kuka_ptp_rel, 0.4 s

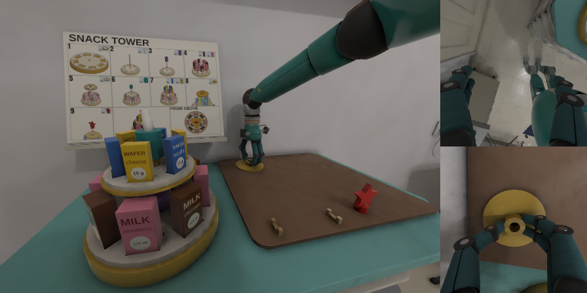R joints 89 64 -104 55 -65 65 10, 560 -457 31, -1 -1 -100, -99 11 1, 26, tips 0 -22 144, 12 21 146, -12 21 146. L joints 93 102 -52 126 -61 101 -38, 312 325 322, 0 0 -100, 0 -100 0, 126, tips 0 75 145, 12 -74 147, -12 -74 147. Torso joints 470. Base. Head -35 18. Camera 184 -53 265, 78 -54 -31, -57 -82 0

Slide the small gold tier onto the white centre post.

R: PTP_REL {A1 7.65, A2 7.75, A3 -3.75, A4 13.89, A5 -1.53, A6 0.68, A7 6.54}
R: GRIP(10.5)
L: PTP_REL {A1 0.09, A2 0.17, A3 0.09, A4 0.08, A5 0.11, A6 0.02, A7 -0.01}
